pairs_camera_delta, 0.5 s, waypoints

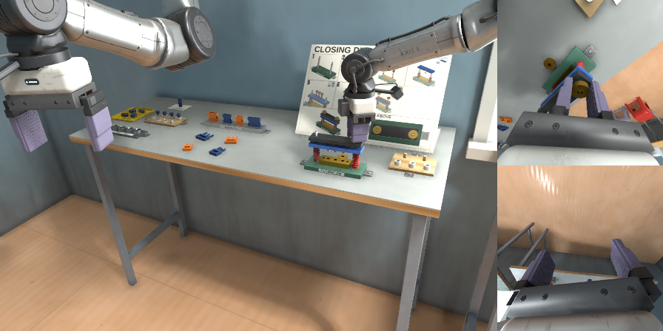R -249 -37 512, 8 88 47, -98 -1 18, 94. L 276 -79 945, 8 88 47, 4 46 -88, 27. Base. Camera 1304, -8 -88 -47

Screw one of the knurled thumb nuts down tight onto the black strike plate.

R: position x=+1 y=+0 z=+0 rotation rx=+0.0 ry=+0.0 rz=-0.1 | L: position x=+1 y=+0 z=+0 rotation rx=-0.2 ry=+3.2 rz=+1.6 grip=+10 | base forward=+0 left=+0 turn_left=+0.0
